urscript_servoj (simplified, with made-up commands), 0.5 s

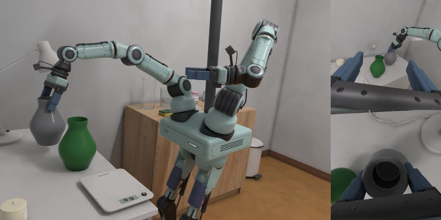R joints -9 51 -12 43 -8 60 171, 648 -183 204, 38 6 -92, 17 -99 0, 78. L joints 27 -33 -16 147 78 69 49, 260 220 391, 81 -59 -3, -59 -81 1, 94. Torso joints 338. Camera 894 954 493, -58 -78 -24, -81 58 8
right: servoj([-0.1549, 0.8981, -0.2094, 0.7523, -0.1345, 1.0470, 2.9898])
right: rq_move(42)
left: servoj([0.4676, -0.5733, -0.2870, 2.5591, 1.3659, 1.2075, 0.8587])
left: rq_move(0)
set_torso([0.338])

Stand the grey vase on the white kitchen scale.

right: servoj([-0.3596, 0.5706, -0.3756, 1.3896, -0.0636, 0.7743, 2.8940])
right: rq_move(69)
left: servoj([0.4683, -0.5748, -0.2887, 2.5596, 1.3638, 1.2090, 0.8592])
